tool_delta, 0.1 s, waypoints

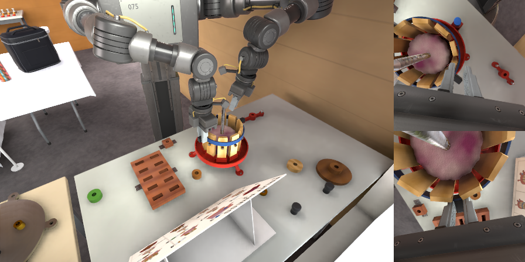R 5 525 568, -1 100 0, 53 0 -85, 15. L 131 464 685, -21 97 13, 52 0 85, 18. Base. Camera 669, -2 65 76, 100 3 0

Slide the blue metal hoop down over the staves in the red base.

R500500506500500499485 L500500500500500500500 B500500500
